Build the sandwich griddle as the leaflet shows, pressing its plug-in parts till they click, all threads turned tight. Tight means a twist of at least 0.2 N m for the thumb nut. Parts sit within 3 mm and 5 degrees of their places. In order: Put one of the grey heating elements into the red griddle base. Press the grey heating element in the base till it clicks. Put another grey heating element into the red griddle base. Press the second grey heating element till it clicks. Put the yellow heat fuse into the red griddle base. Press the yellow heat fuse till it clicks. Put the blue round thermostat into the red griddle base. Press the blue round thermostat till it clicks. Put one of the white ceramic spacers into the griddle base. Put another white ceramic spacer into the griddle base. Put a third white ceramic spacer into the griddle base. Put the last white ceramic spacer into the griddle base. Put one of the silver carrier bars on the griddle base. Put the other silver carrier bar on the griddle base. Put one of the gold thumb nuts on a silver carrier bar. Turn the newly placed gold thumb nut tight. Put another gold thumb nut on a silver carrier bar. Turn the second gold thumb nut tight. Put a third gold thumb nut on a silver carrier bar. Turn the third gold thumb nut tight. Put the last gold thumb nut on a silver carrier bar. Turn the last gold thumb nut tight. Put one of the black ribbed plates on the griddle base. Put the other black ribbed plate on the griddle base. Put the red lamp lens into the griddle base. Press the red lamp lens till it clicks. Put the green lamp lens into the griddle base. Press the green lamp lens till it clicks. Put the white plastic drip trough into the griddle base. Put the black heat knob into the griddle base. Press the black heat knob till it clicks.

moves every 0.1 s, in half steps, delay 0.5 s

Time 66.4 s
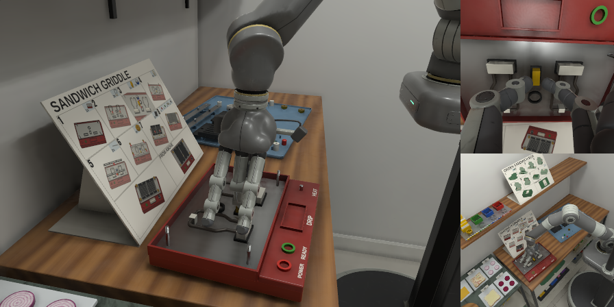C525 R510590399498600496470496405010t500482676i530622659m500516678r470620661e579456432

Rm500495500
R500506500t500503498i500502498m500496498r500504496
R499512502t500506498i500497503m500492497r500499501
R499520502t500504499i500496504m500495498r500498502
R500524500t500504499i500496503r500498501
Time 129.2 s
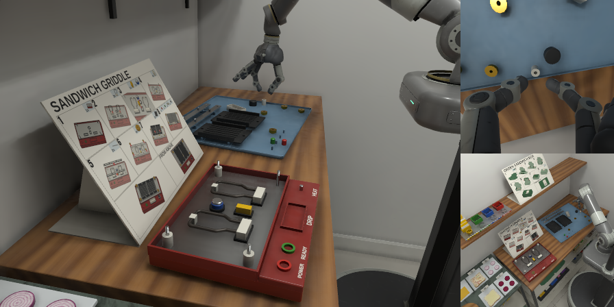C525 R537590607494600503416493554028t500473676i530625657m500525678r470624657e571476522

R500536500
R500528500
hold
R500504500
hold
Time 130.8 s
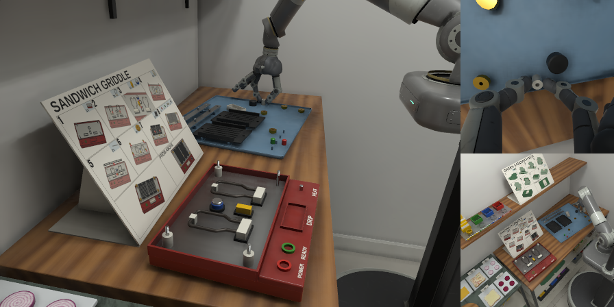C525 R537601607494600504417492555015t500480676i530625657m500519678r470624657e570481524

Ri500492506r500492506
Ri500492505r500492505
Ri500492505r500492505
Ri500492505r500492505
R500498500i500492505r500492505
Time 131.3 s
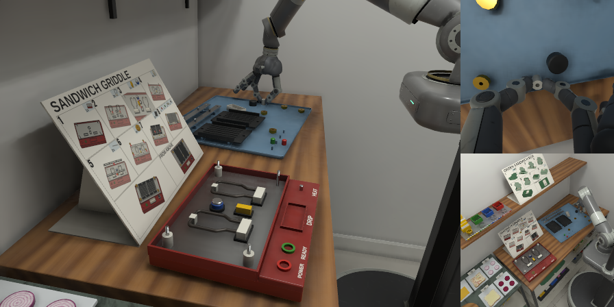C525 R537601607494600504417492555012t500481676i530617663m500517678r470617663e570481524

R500488500i500492505r500492504
R501474498i500493503r500492504
R501454490500498500500
R500438477500496500500
R498426454500490500500i500498501r500498501
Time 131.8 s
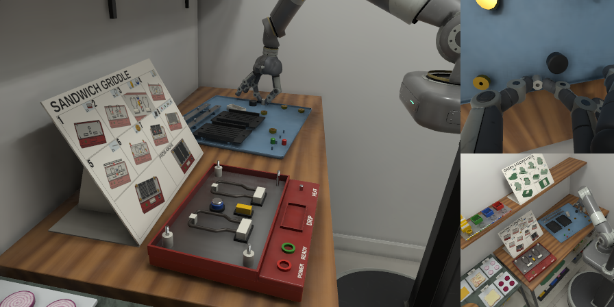C525 R537601607494600504417492555012t500482676i530603672m500517678r470603672e570481524

R498424431501482498500e510430439
R497440408501470496500
R496462391499458496500
R494482383499450496500
R496494381500446494500
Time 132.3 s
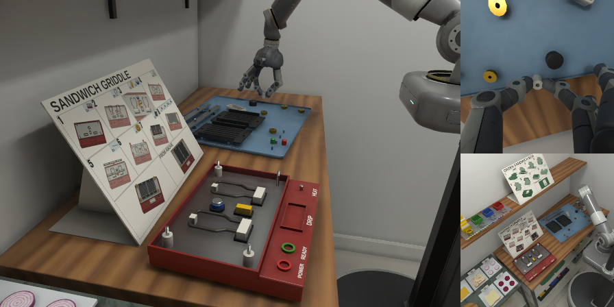C525 R537587602493600505415492551012t500482676i530596676m500517678r470596676e572470518

R495500379500444494500
R495502379499446496500
R495502379499446496500e524466448
R494500381499446496500e524470450
R494500381497446495500e526472457
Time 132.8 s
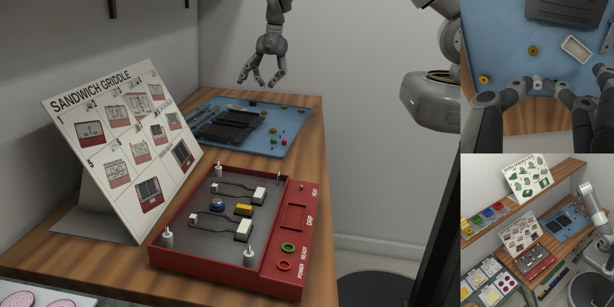C525 R536578576494600504402493519012t500482676i530595676m500517678r470595676e579452500

R496500381497446497500e527474462
R496500381497446497500
R494500381499446498500
R494500381499446498500
R494500383499446498500
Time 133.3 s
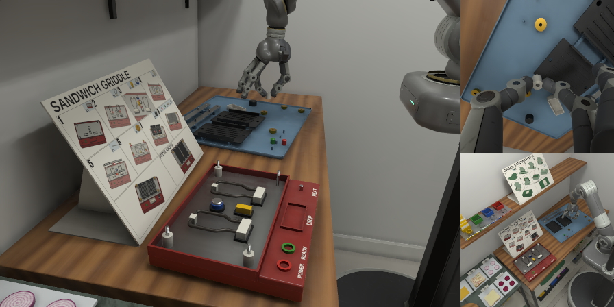C525 R535578543496600502406497467012t500482676i530595676m500517678r470595676e586442486

R494500383496446499500
R496500381496446499500
R496498381496446499500
R494500381496446499500
R494500383496446499500e502498468
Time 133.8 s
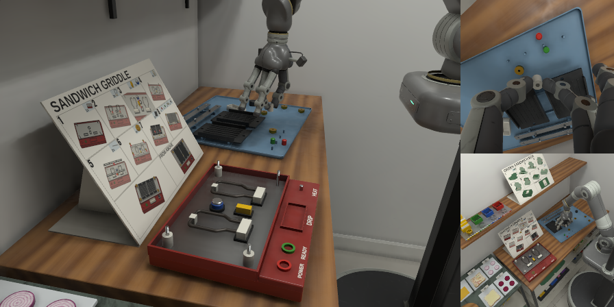C525 R533578506499600499439499421012t500482676i530595676m500517678r470595676e593436476

R494500381496446501500
R495500379496446501500
R496500383496446501500
R495500385496448501500
R497500387496450501500
